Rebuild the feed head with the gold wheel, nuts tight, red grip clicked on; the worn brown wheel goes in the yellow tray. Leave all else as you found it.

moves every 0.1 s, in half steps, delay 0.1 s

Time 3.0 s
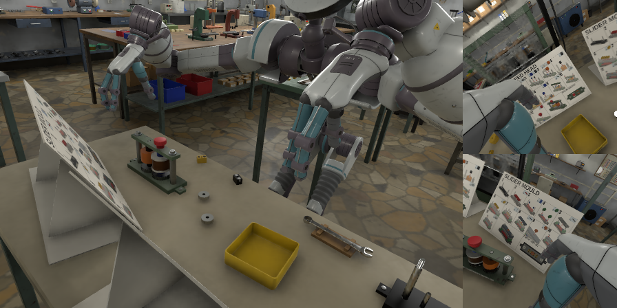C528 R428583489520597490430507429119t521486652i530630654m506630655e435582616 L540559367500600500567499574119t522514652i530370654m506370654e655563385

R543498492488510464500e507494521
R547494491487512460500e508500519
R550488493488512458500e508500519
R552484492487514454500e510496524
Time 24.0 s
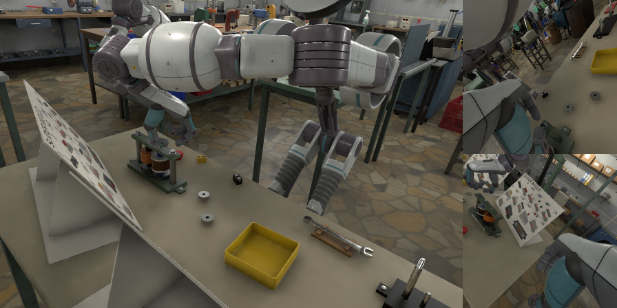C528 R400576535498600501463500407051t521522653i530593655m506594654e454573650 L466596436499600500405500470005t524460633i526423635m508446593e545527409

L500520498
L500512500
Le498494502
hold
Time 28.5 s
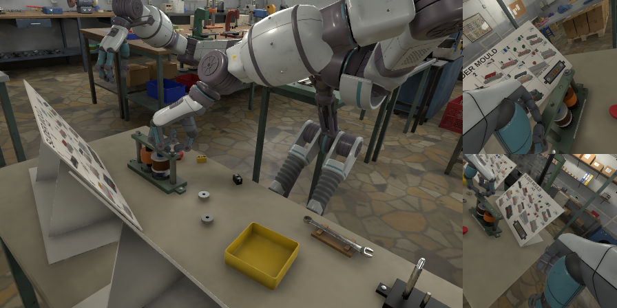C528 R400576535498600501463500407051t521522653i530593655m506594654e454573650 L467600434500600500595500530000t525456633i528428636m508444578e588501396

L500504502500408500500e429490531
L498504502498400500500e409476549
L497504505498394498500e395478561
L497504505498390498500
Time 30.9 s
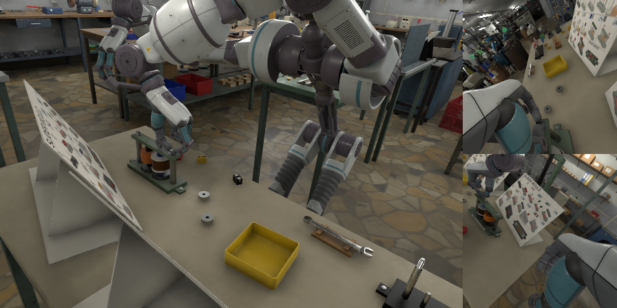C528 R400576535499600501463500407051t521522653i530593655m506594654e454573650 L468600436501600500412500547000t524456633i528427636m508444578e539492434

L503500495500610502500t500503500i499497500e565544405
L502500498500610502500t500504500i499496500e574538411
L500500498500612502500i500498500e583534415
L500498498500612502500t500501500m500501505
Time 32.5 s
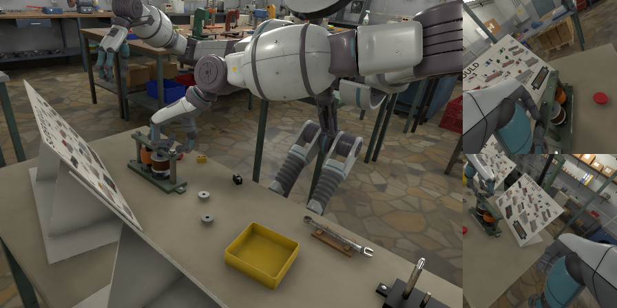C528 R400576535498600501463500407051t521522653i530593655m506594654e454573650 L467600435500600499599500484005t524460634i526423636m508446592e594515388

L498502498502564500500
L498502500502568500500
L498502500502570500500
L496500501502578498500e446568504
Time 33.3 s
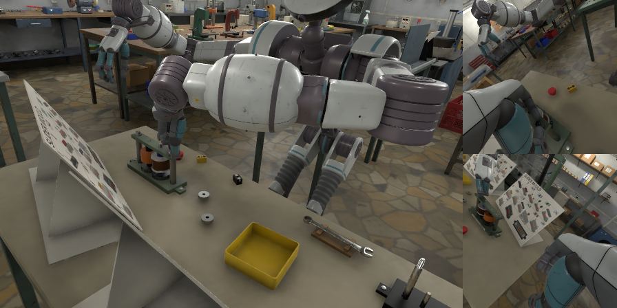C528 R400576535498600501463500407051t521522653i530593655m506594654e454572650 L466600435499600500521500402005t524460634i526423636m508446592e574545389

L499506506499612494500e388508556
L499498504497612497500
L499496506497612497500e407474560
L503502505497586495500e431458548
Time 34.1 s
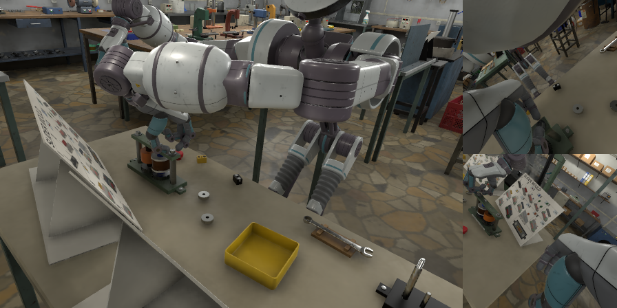C528 R400576535499600501463500407051t521522653i530593655m506594654e454573650 L466600436499600501422500437005t524460634i526423636m508446592e549542403

hold
hold
hold
L500500500
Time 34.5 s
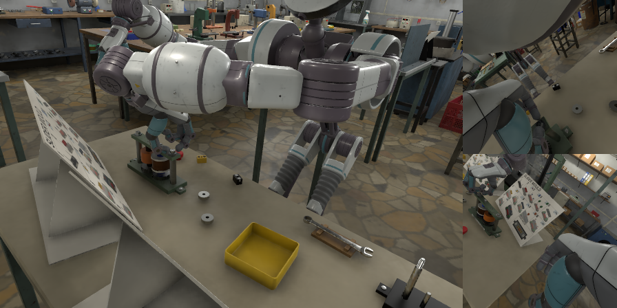C528 R400576535499600501463500407051t521522653i530593655m506594654e454573650 L466600436500600500422500438005t524460634i526423636m508446592e549542403

hold
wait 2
Lt500497500i500504500
Lt500495500i500506500
hold
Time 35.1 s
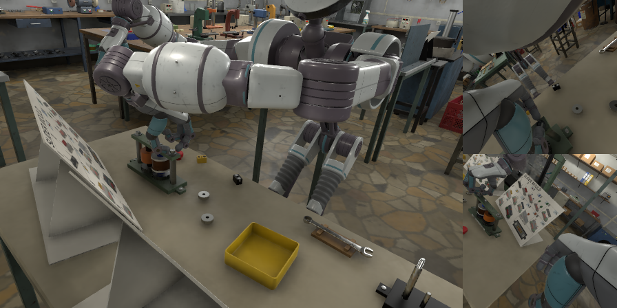C528 R400576535499600501463500407051t521522653i530593655m506594654e454573650 L466600436500600500422500438001t524458634i527426636m508446592e549542403

Lt500496500i501506500
Lt500501499i500502499
Lt501498498i501504497m500500498
Lt501496497i501506496m500501496
Lt501495498
Lt501495498i501507497m500500496
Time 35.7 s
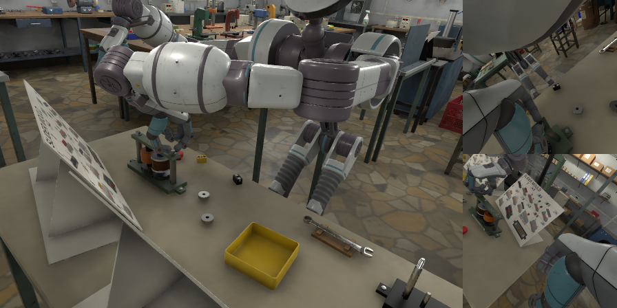C528 R400576535498600501463500407051t521522653i530593655m506594654e454573650 L467600436500600500422500438000t524456633i527428636m508446591e549541403

Lm500500496
L500502498500476500500m500500496e512496491
L497504497500430500500m500500496
L499506496500398500500e577508450
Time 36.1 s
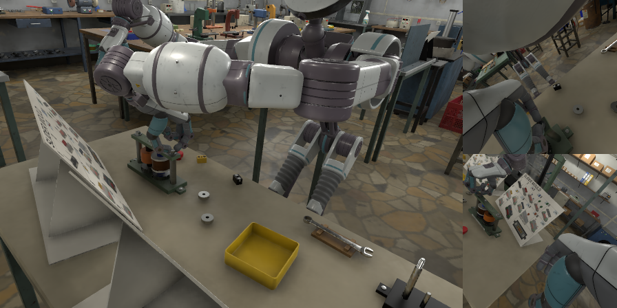C528 R400576535499600501463500407051t521522653i530593655m506594654e454573650 L466600436500600500426500433000t524456633i527428636m509446585e550541402

L501506494502388502500m500500496e595504441
L501506494502386502500e608496443
L501506494503384503500e617484447
L503506495503390503500m500499498
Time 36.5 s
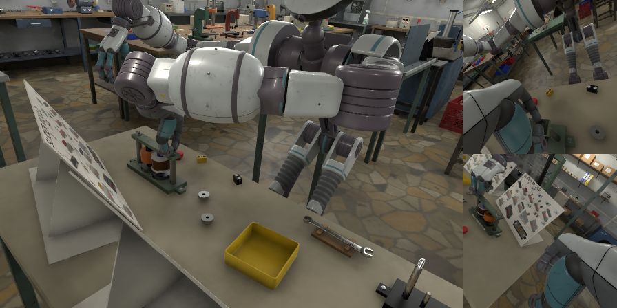C528 R400576535499600500463500407051t521522653i530593655m506594654e454574650 L466600435501600498506498400000t524456632i527429636m509446581e573539390

Re500500498 L505506497503398503500e598456472
L503506497503408503500
L504506499501416504500m500499499e565428496
L506506501501424504500e545416508
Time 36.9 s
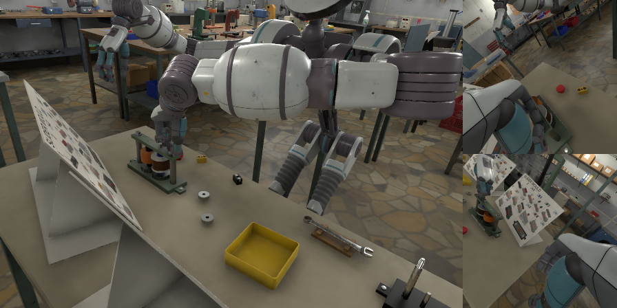C528 R400576535498600500463500407051t521522653i530593655m506594654e454574650 L466600435501600499565498424000t524456632i527429636m509445579e587530386

L504506501501432504500e527404520
L504506501500440502500
L505506503500446502500e497400540
L505506503500450502500e492416539
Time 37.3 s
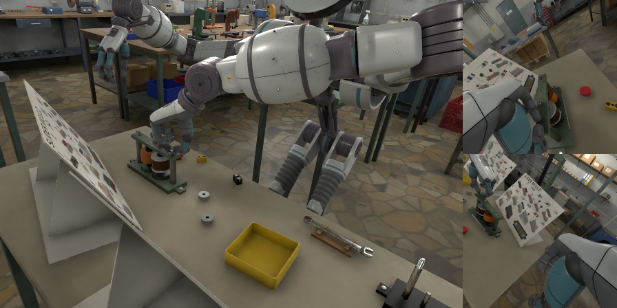C528 R400576535499600501463500407051t521522653i530593655m506594654e454574650 L466600434501600500594499466000t524456632i527429636m509445578e592511390

L505506503500450500500e494460520
L505506503500450500500e497508497
L503506505500444500500e496544480
L503506505498432500500e486560476
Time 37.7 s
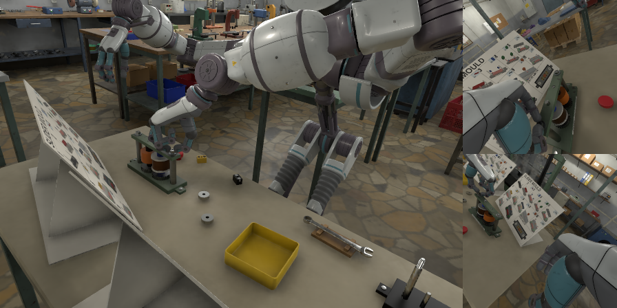C528 R400576535499600501463500407051t521522653i530593655m506594654e454574650 L467600434500600501600499502000t523456632i527428636m509445578e592502394

L503506505498420500500
L503506505498410500500
L502506508498402500500e413478540
L502506508498394498500e397474552
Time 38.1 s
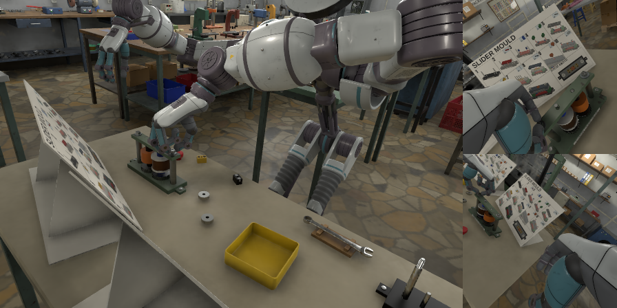C528 R400576535498600501463500407051t521522653i530593655m506594654e454574650 L468600434500600501578499563000t524455632i527428636m509445578e581508395

L500506508498390498500t501496499i501508495e387482561
L499506506498386498500e389492562
L499506506498386498500e395504561
L497506507499386496500e401510561
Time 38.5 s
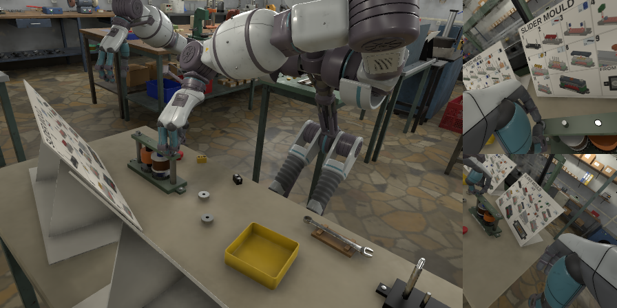C528 R400576535498600501463500407051t521522653i530593655m506594654e454574650 L468600435499600501507499600000t524456632i527428636m509445578e560506407

L497506507499386496500e413510559
L495506505499386496500e423520550
L495506505499396496500e439506549
L497508505499422496500e452460568
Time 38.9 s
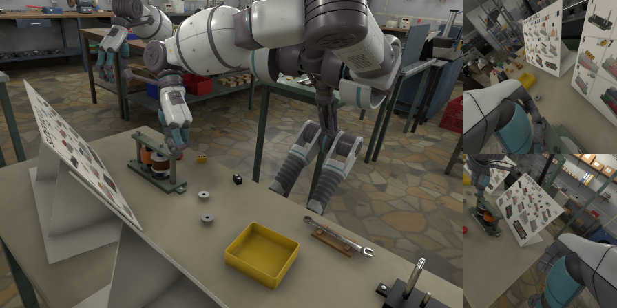C528 R400576535498600501463500407051t521522653i530593655m506594654e454573650 L468600436499600501439499579000t524456632i527428636m509445578e548508414

L497508505499442496500e456412604
L497506503500454498500e459406618
L496504501500472500500e473444580
L498504500500490500500
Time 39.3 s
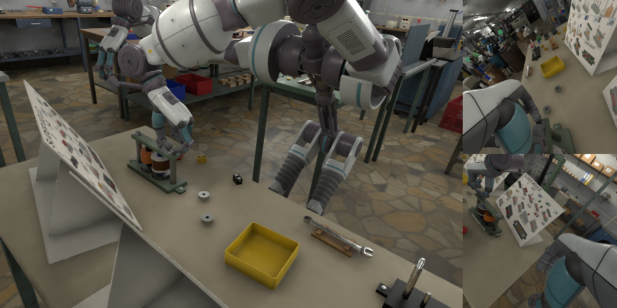C528 R400576535498600501463500407051t521522653i530593655m506594654e454574650 L468600437500600500409500541000t524456632i527428635m509445578e539493433

hold
hold
L498504500t500497499i501506497
L500502500500506498500t500499500i500502499
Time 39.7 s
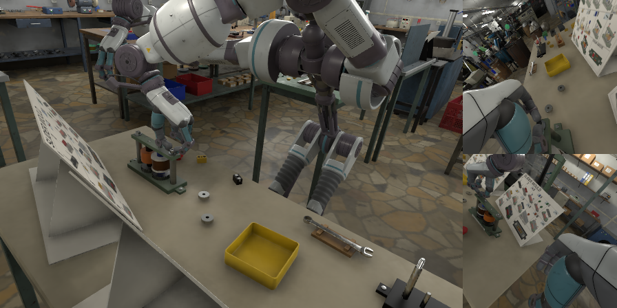C528 R400576535498600501463500407051t521522653i530593655m506594654e454574650 L468600437500600500407499537000t524456632i527428635m509445578e538491437

L502504500500544498500t500501500i500499500e519520457
L502504498500586500500e543544410
L501502496502608500500t500502500i500499500e556542405
L501502496500612500500i500499500e564538412
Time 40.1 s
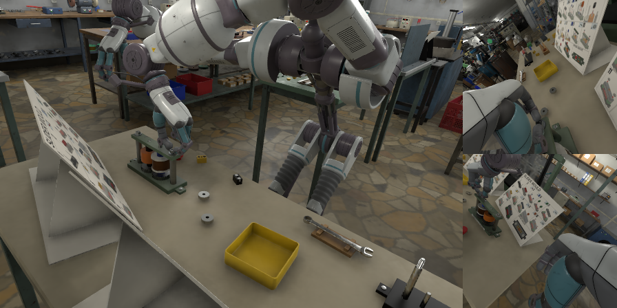C528 R400576535499600500463500407051t521522653i530593655m506594654e454574650 L468600436501600501430500571001t524457632i527426636m509445578e545497423

L502500500500610502500t500503500i499498500e574540411
L502500500500610502500e585554405
L502498498500612502500t500501500i500499500
L501500496501612504500
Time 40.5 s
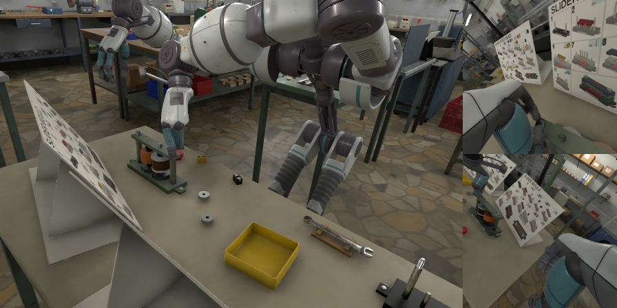C528 R400576536499600500463500407051t521522653i530593655m506594654e454574650 L468600436502600501504499600005t524460632i526424636m509445578e562506405

L500500498501610504500i500499499m500500502e607514437
L500500498500610502500i500499500m500501507
L500498498502604502500t500501501e601526448
L500500498503596503500m500500507
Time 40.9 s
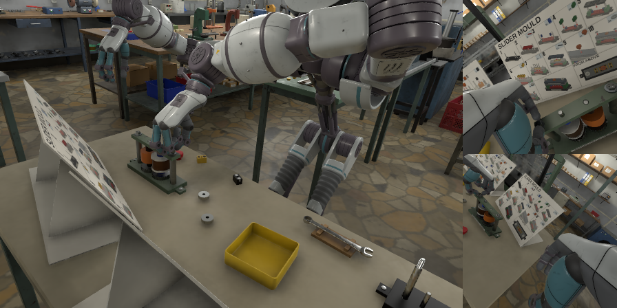C528 R400576535498600500463500407051t521522653i530593655m506594654e454574650 L468600435502600499568499573005t524459632i526424635m509445581e577508396

L498498498503586503500m500500507e573526467
L498500498503578503500m500500507
L498498498502570502500
L498500498504564501500
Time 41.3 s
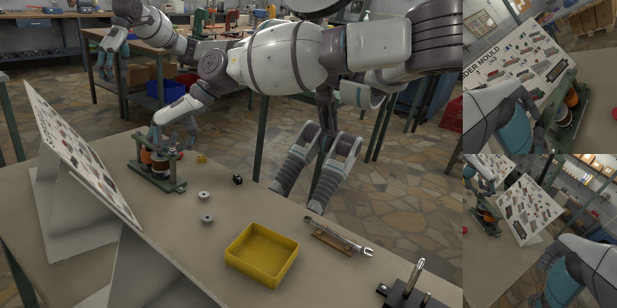C528 R400576535498600501463500407051t521522653i530593655m506594654e454574650 L467600435501600499598499517006t524460633i526423636m509446591e591513390

L498500498504562501500
L498500498502560502500e511572477
L496500501502560500500e499604476
Re500498502 L498502498502564500500e487612480
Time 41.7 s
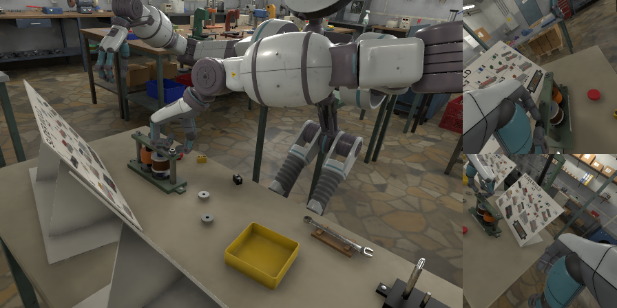C528 R400576535498600501463500407051t521522653i530593655m506594654e454574650 L467600435500600499596500472006t524460633i526423636m509446592e595523386

L498504498502568500500
L496498501502572500500
L499502504502580498500e441556511
L497500503502590498500
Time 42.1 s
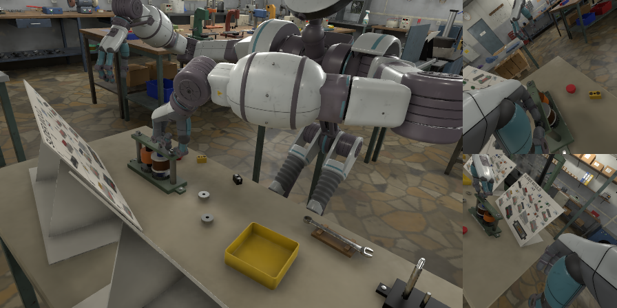C528 R400576535498600501463500407051t521522653i530593655m506594654e454573650 L467600435499600499571500430006t524460633i526423636m509446592e590542384

L497502503500598498500e406534530
L499506504499606496500
L497500505499610496500e384502551
L497496507499612496500e388480558
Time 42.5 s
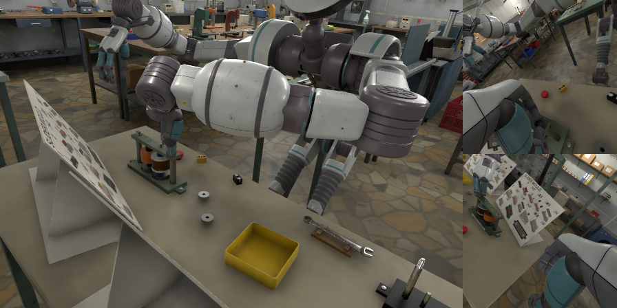C528 R400577535499600501463500407051t521522653i530593655m506594654e454573650 L466601435499600500509500400006t524460633i526423636m509446592e573551389

L499498506497612497500e395474561
L501500506495610497500e407450560
L501500504497582495500e439442547
L500496502497540497500
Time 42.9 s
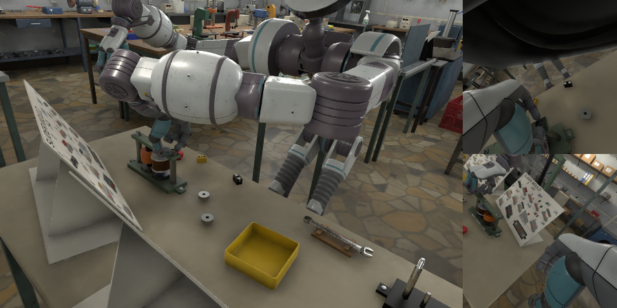C528 R400576535499600501463500407051t521522653i530593655m506594654e454573650 L466600436499600501428500431006t524460633i526423636m509446592e550542402

hold
hold
hold
hold
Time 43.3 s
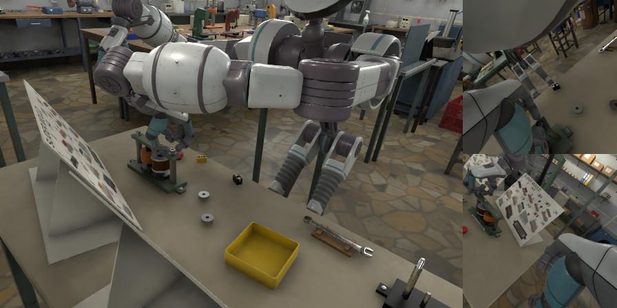C528 R400576535498600501463500407051t521522653i530593655m506594654e454573650 L467600436500600501421500438006t524460633i526423636m509446592e549541403

Lt500498500i500502500
Lt500495500i500505500
hold
Lt500496500i501505500
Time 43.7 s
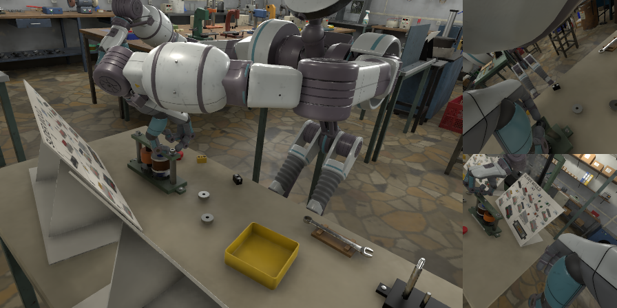C528 R400576535499600501463500407051t521522653i530593655m506594654e454573650 L466600436500600500422500438003t524458633i527425636m509446592e549541403

Lt500501500i500501499
L500500500t501499499i501503498m500500499
Lt501496498i501505497m500501496
Lt501495497i501506497
Lt501494498m500500496
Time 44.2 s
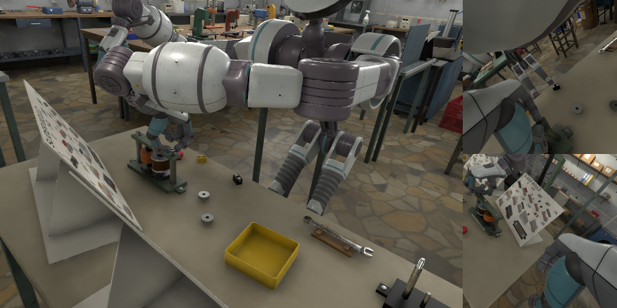C528 R400576535499600501463500407051t521522653i530593655m506594654e454573650 L466600436500600500422500438000t524456633i527428635m509446590e549541403

Li501506498m500500496
L500500500500490500500m500500496
L500502498500448500500m500500496e532502476
L499504496500408500500i501506497m500500496e564502457
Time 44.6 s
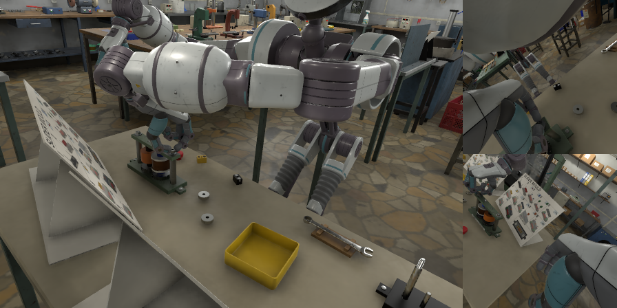C528 R400576535499600501463500407051t521522653i530593655m506594654e454573650 L466600436500600500426500433000t524456633i527428636m509446585e549541403

L499504494500390500500e588500447
L501504494500386502500m500500497e604494444
L501504496503386503500e615488445
L503504495503388503500m500499498
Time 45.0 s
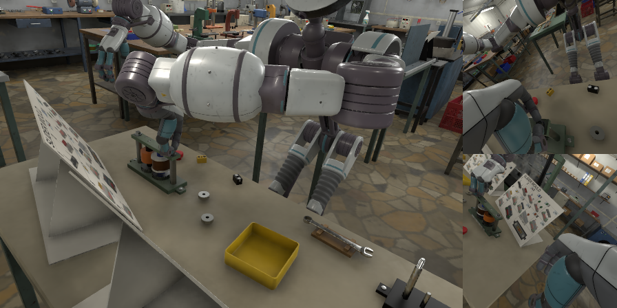C528 R400576535498600500463500407051t521522653i530593655m506594654e454573650 L466600435501600498497498400000t524455632i527428636m509446581e565540393

L503502497503394503500e605462464
L504504499503402505500t501496499m500498498
L504502499501412506500e572430492
L504502499501422504500
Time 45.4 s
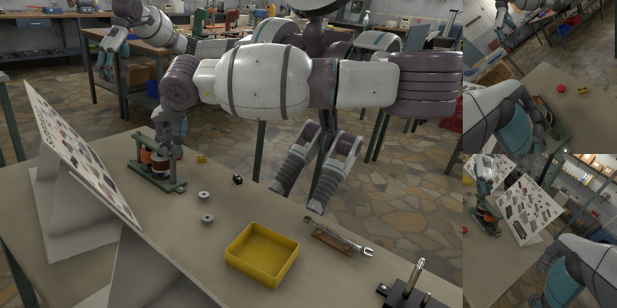C528 R400576535498600501463500407051t521522653i530593655m506594654e454573650 L466600435501600499572498430000t524455632i527428636m509444578e588527386

L502504502501430504500e533408517
L502502502501436504500
L504502501501444504500e501398539
L502504502500450502500
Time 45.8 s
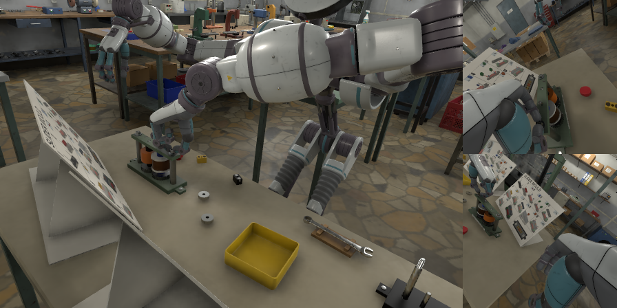C528 R400576535499600501463500407051t521522653i530593655m506594654e454573650 L467600434501600500596500471000t524456632i527428636m509444578e592507392

L503504503500452502500e491436533
L503504503498450500500e494484510
L503504503498448500500e499528486
L503504503498438500500e494556475
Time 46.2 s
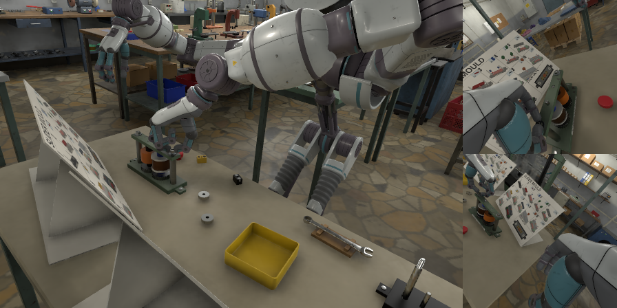C528 R400576535498600501463500407051t521522653i530593655m506594654e454573650 L467600435501600500600499508000t523455632i527428636m509444578e591502394

L503502503498426500500e478546484
L503502503498416500500e449508512
L501502506498406500500e426480533
L501504506498398500500e406474548
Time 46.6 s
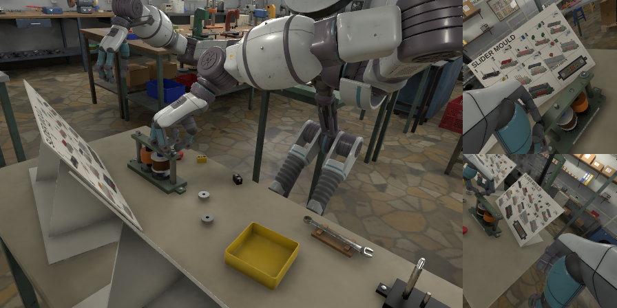C528 R400576535498600501463500407051t521522653i530593655m506594654e454573650 L468600435500600502583499555000t524455632i527428636m509444578e586507393

L501504506498390498500e392476559
L499504506498386498500
L499504506495386497500e389498564
L499504504497386497500e397506562
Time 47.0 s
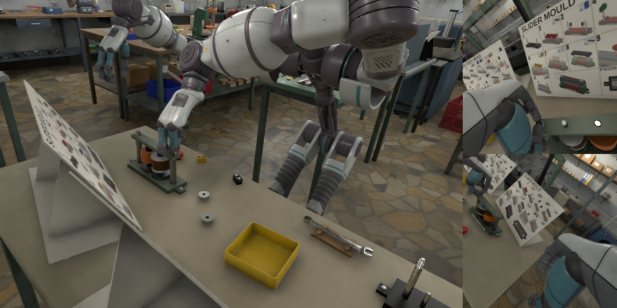C528 R400576535498600501463500407051t521522653i530593655m506594654e454573650 L468600435499600502507498600000t524455632i527428636m509444578e562504406

L499504504497386495500e407506562
L497504505499386496500e418514556
L497504505499390496500
L499504504499410496500e450508540
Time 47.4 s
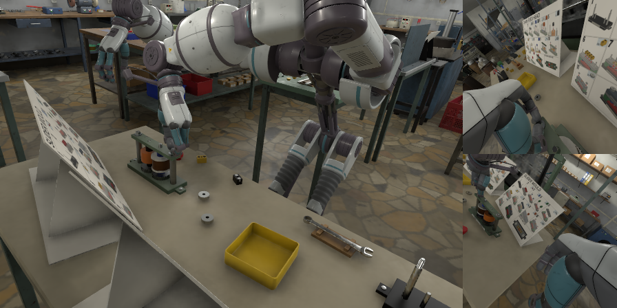C528 R400576535498600501463500407051t521522653i530593655m506594654e454573650 L468600436499600501431498572000t524455632i527428636m509444578e547507416

L499506504499434494500e455440582
L499506504499448496500e458396620
L498502502500462498500e467418606
L498502500500480500500
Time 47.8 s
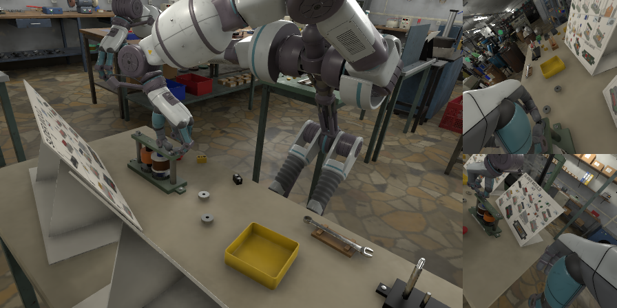C528 R400576535498600501463500407051t521522653i530593655m506594654e454573650 L468600437500600500409500541000t524456632i527428635m509444578e540495430

hold
L500504498
hold
Lt501498499i501503498
